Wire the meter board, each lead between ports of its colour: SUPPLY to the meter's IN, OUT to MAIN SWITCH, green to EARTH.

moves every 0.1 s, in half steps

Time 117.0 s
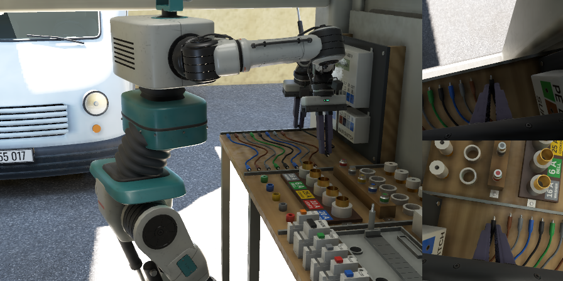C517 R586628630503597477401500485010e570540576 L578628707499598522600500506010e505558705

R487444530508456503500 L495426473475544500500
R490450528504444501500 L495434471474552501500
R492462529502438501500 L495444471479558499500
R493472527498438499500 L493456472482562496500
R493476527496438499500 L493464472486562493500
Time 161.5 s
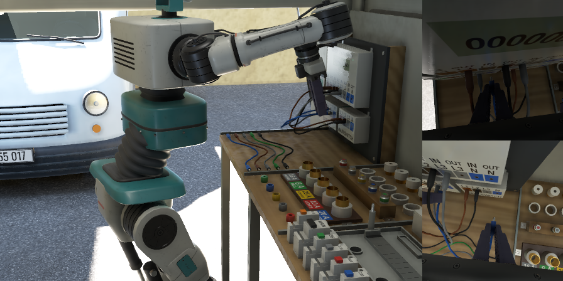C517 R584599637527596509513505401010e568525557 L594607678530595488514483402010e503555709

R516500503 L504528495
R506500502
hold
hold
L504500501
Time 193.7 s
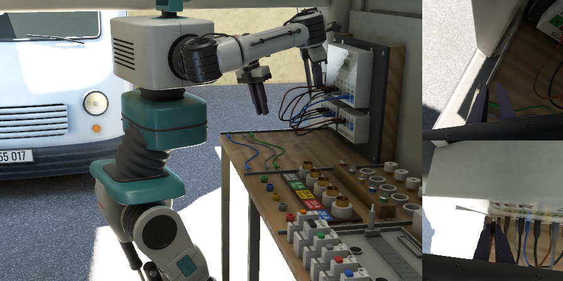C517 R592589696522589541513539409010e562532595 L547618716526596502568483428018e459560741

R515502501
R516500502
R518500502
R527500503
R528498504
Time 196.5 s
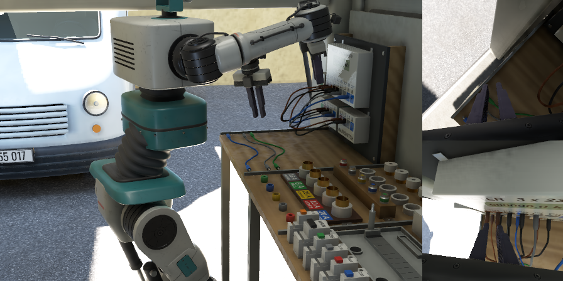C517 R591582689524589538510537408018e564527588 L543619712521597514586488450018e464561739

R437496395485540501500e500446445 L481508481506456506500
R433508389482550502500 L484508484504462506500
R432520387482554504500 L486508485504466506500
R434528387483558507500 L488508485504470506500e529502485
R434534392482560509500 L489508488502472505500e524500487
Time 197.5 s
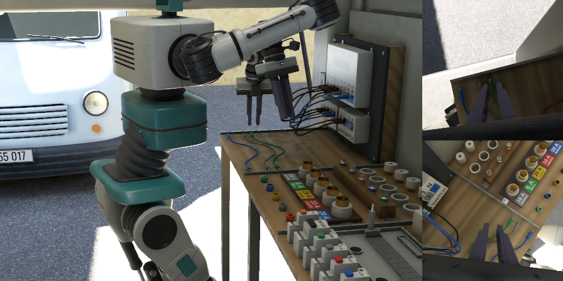C517 R557600633522596482418508444018e565518575 L537624705501596526600498503018e477564733

R457594442494566511500 L496514494501484503500e510492497
R465598456497554509500e513544498 L498516495501488503500
R470596464497540508500e513546498 L497516497501492503500
R480576478499522504500 L497514497
R490554492501508503500 L500510500500498500500
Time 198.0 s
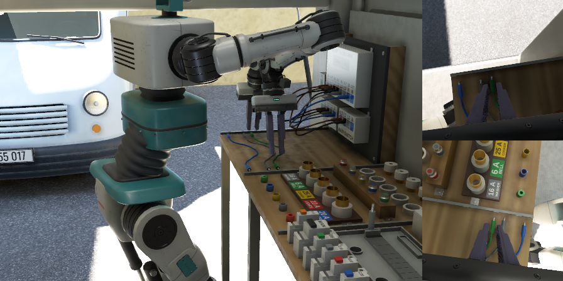C517 R547627621504596473401500485018e569531575 L536629703496596527599500513018e479564731

R498528499 L500506500
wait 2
L500500500
R500500500
hold
R500506500498502499500 L499506502
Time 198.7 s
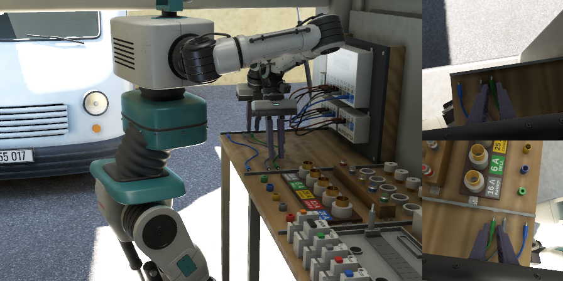C517 R547629621504596473401500485018e569533575 L536629703496596527599500514018e479564731

R501514498498506499500 L501516504500498500500
R501522498 L501524504
R499526497500502500500 L500526500
R498524499 L498522499
R499516502 L500516500
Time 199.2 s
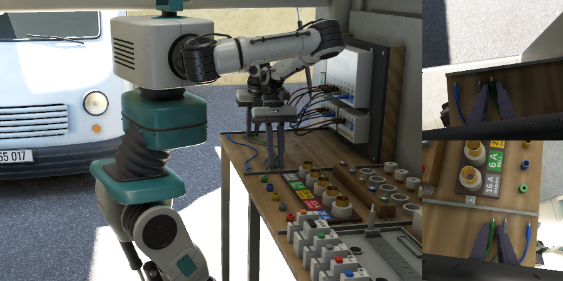C517 R547635620503596472401500488018e569536576 L536635704496596527599500514018e479567731

R500508500 L500508500
R500504500
hold
hold
R500504500500500500482 L500504500499500502482
hold
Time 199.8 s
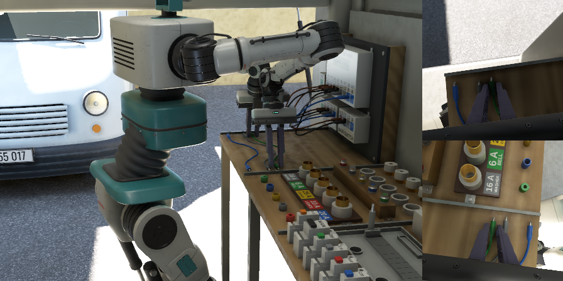C517 R547635620503596472401500488018e569537577 L536635704496596527599500515018e479567730

hold
hold
R503504499
L498504499
hold
hold
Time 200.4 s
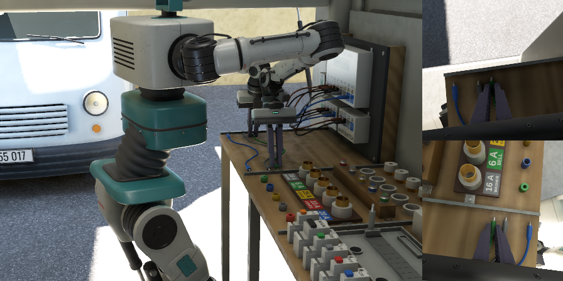C517 R547635621503596472401500488010e569537577 L536635704496596527599500515010e479567730

R502486505503500499500 L498486493497500501500
R502466513506500500500 L500468489494502500500
R502440524508490501500 L510446497488512498500
R507420534507478498500 L514436507484524497500
R512412544506462496500 L523434519482540498500
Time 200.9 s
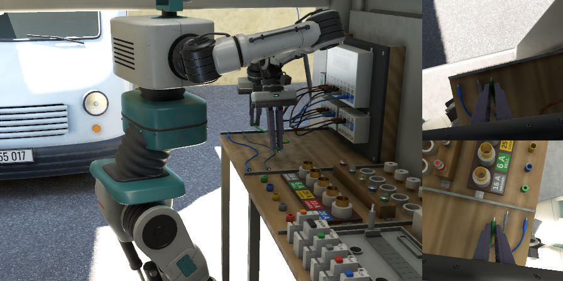C517 R548623626506597478402501480010e569530575 L538625703500598520600499505010e477563733

R518414551505448493500 L530438528479556499500
R521424550505444491500e482454515 L537452532484562498500e479468516
R523432548505444491500e483458511 L539466535489566496500
R523440550506442489500 L541474529496568494500
R524444553507442487500 L544478524498566493500
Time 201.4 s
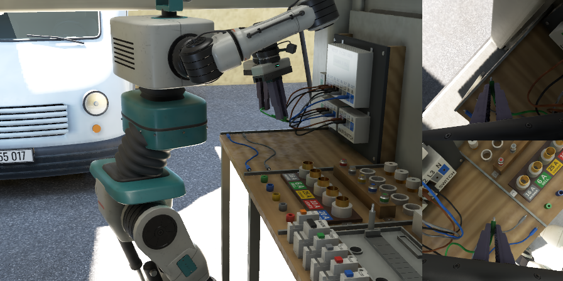C517 R554601641524597493430512429010e565519578 L549612712510599503582494443010e473556737

R528448559508440488500 L553484517504564495500
R532448564510438489500 L564486510506562494500
R539450569512438489500 L576488501510562491500
R544454573513440492500 L583490493513562488500
R549460579517442493500 L588494484515558486500
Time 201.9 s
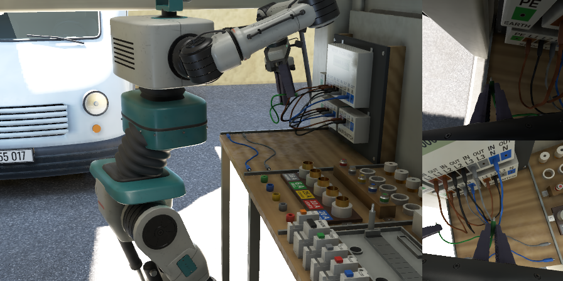C517 R563588658530594516476524406010e564517575 L566609714518598502541495409010e483553731

R552466580519444494500 L590500479515552486500
R556474562515456495500 L585506475510536489500
R559484544510470497500 L574508475505518491500
R553492523505482498500 L556508479
R543498509503490499500 L540508484
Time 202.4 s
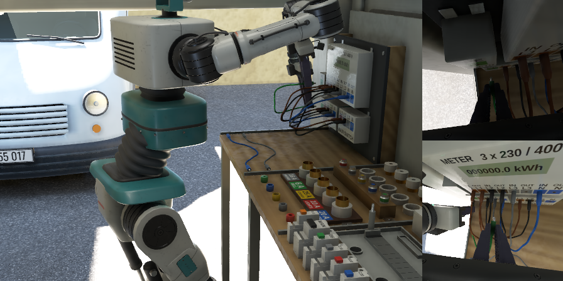C517 R579582673523590537512535407010e567523573 L589610708526596504514500401010e496553719

R523500502 L520504490
R506500500
L500500500
hold
hold
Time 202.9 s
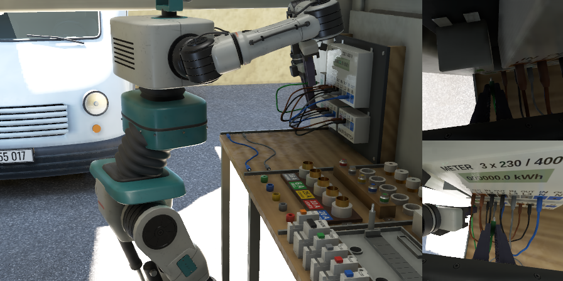C517 R581582673523590538513535407010e567524573 L590611707527596504514500401010e499553716

L506502500
L513502500499500497500
L515500501
L516500503
L518498502
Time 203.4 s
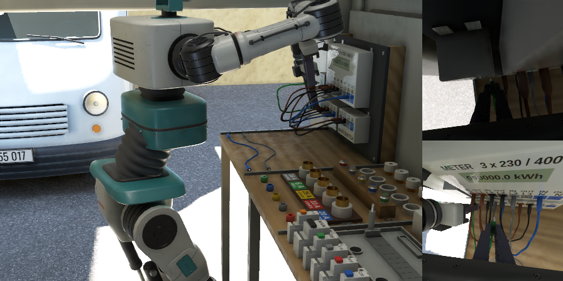C517 R581582673523590537513535407010e567524573 L593611707527596503514500401010e500553714

L523498502
L528500504501500496500
L528502504
L532500505
L530500504
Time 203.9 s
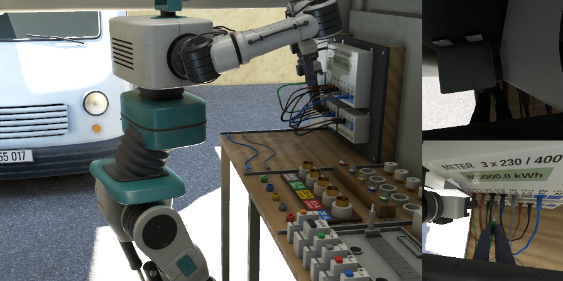C517 R580581673523590538513535407010e567524573 L595611707524597503514500401011e504551708

L522500504
L510502501e486498529
R504504501e498494499 L502502501e480502533
L498502499
L496500499
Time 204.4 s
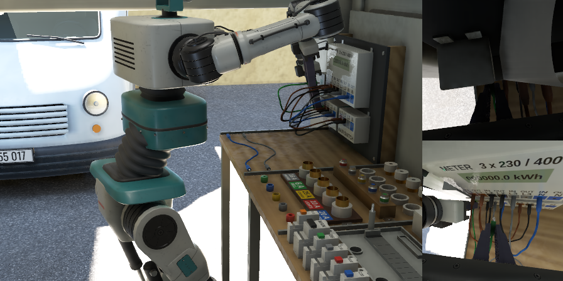C517 R581582673523590537513535407010e567523572 L595611707527596504514500401011e502552712

hold
hold
L499500497499500502510
L501500498499500502508
hold
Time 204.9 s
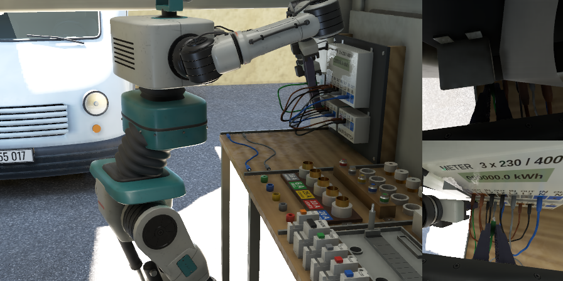C517 R581582673523590537513535407010e567523573 L595611707527596504514500401011e502552712

hold
hold
hold
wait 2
R501500504 L494478500
R500500511502500501500 L485460501499500502500
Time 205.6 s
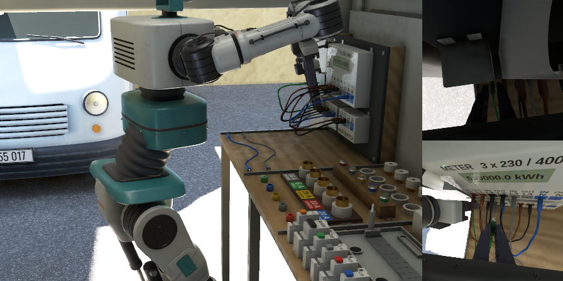C517 R581582674523590538513535407010e567523573 L594607707527596504514500401019e502551712

R498500529506500500500 L470466506499498504500
R499500551510500501500 L454486518497494503500
R502500579515500501500 L430504535492484504500
R503498601521500501500 L410516551490472503500
R505502606521500501500 L400526556489464502500e407520577
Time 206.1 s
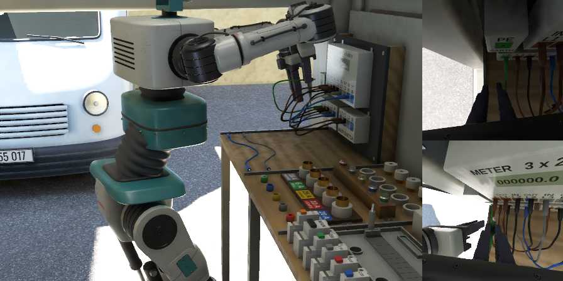C517 R581582693521585549512547413010e566527583 L576607716525597503530495405019e489552726

R509506601520500503500 L397534553487462500500e401518571
R514510586516500502500 L399536545485460499500e396524559
R522514565513500500500 L407536535487460500500
R525518538509500499500 L426532523490468499500
R524522515 L445524512492476497500
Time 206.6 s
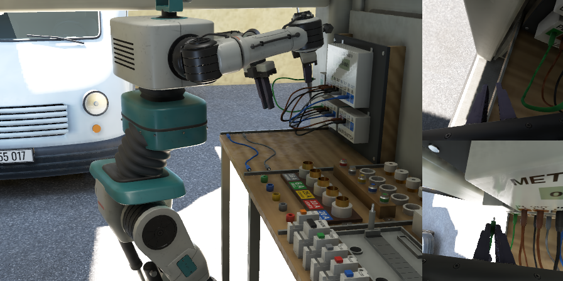C517 R585585711520579558512556418010e561535597 L553615725526596501558485420019e463558741

R522522504 L458520506494480498500
R520518503 L465518503496484501500
R512510502 L480510502497490501500
L494504500
hold
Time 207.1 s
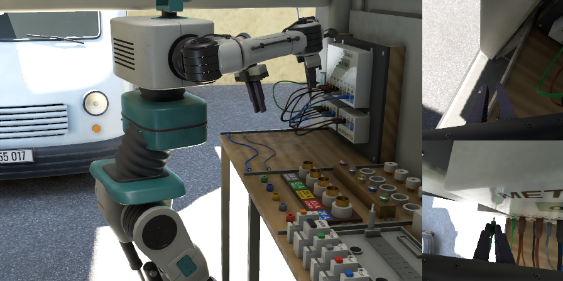C517 R589589712520579558512557419010e561538599 L546618726527596501567482428019e455559743

hold
R503500499
R506500500 L500500500
R513500500
R515500501
R516500502
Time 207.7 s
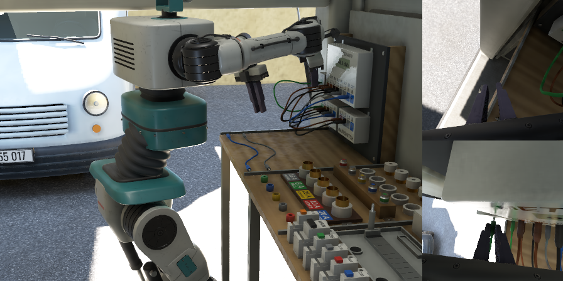C517 R591589712520579558512557419010e561538599 L546618726527596501567482428019e455559743

R518500502
R525500502502502501500
R530500504
R535500504
R537500504
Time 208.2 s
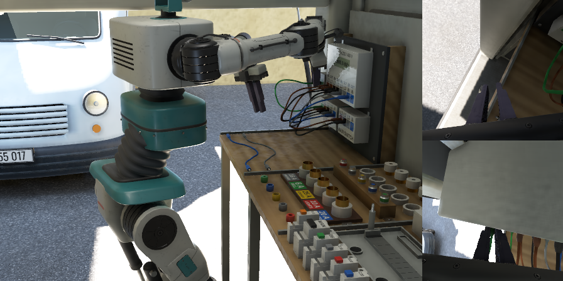C517 R593589712517580558511557418010e560540602 L545618726527596501567482428019e455559742

R520500503
R508500501
R502500501
R496500499
R496500499
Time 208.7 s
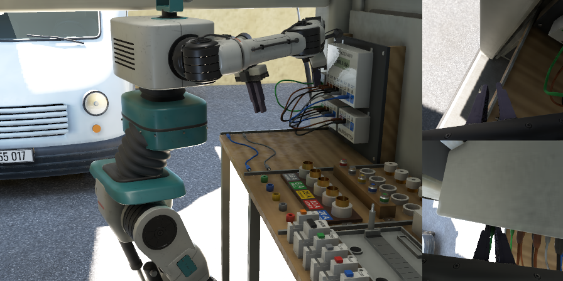C517 R593589712519579558511557419010e561539600 L546618726527596501567482428019e455559743

hold
hold
R498498499498500499510
R500498500498500499508
R500498500500500500500
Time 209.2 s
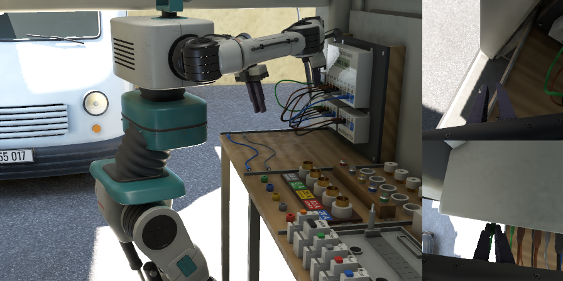C517 R593589712520579558511557418011e560539600 L546618726527596501567482428019e455559743

hold
hold
hold
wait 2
R497484490 L491502488502486501500
R492468480 L483504475506472502500
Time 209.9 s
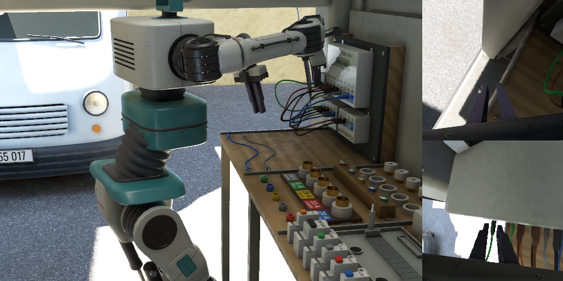C517 R593587711520579558511557419018e561538599 L544619724526596504572483433019e455559742

R480466455498502499500 L475504463507462505500
R466476429494508500500 L470504458508454507500
R455484406487520500500 L472506460508454507500
R445492391482532502500e506438441 L474506465506460506500
R441504386478540503500e496440456 L477506469504464508500
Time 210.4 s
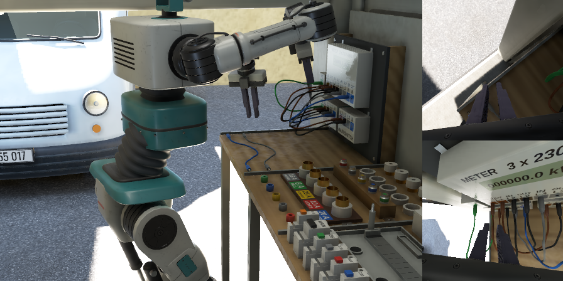C517 R583582690528583548499550414018e566526583 L538620715517597518592491462019e462561740

R441516386477544505500e490450473 L480506472504468508500
R441526386476548507500 L483506475504472506500e530504487
R438532387476550508500 L485506476502474505500e525500490
R437536391478554509500 L488508479501476504500
R437540395477558511500 L489510483501480503500
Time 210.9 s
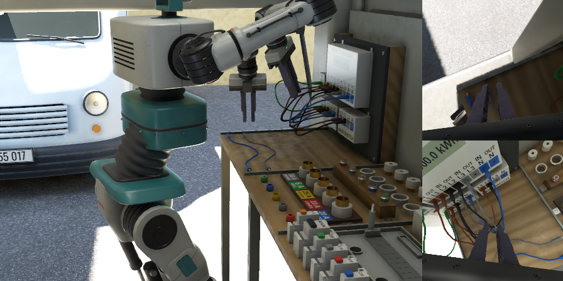C517 R565589656538592511452530418018e563516578 L533622707505597524599497490019e470563737

R439544398478560514500 L488510485501482503500
R438550400482560515500 L490510486499484502500
R439558402485558518500 L492512487499486502500
R443564410487558519500 L493512489500486500500e507494498
R446576424490560518500e513534494 L493512489502486501500e510490497
